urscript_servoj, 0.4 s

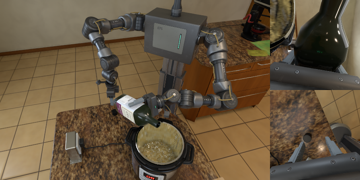R joints 103 19 -126 98 -57 7 -132, 532 -184 98, 1 0 -100, -87 -49 -1, 64. L joints 50 31 -55 103 -7 -30 -47, 694 73 289, 82 -57 -8, -8 -25 97, 82. Torso joints 869. Camera 1134 350 908, -63 -38 -67, -51 86 0
servoj([1.7910, 0.3369, -2.2046, 1.7162, -0.9866, 0.1196, -2.3070]) # right
rq_move(108) # right
servoj([0.8662, 0.5391, -0.9520, 1.8045, -0.1235, -0.5224, -0.8119]) # left
rq_move(65) # left
set_torso([0.869])

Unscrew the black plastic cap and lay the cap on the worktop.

servoj([1.8871, 0.5118, -2.2050, 2.0139, -1.0291, 0.0516, -2.2286]) # right
servoj([0.8134, 0.5064, -0.8999, 1.8022, -0.0757, -0.4735, -0.6871]) # left
rq_move(88) # left
set_torso([0.870])
